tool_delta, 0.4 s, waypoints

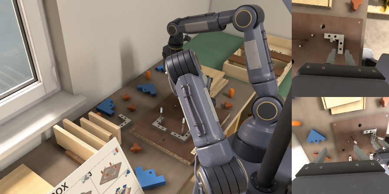R 137 719 1165, 0 100 0, 76 0 -65, 87. L 270 847 1005, 21 94 27, 79 0 -61, 31. Base. Camera 908, 0 60 80, 100 -1 0

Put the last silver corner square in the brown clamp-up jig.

R424473538500492500500 L473480400500493500500 B500500500
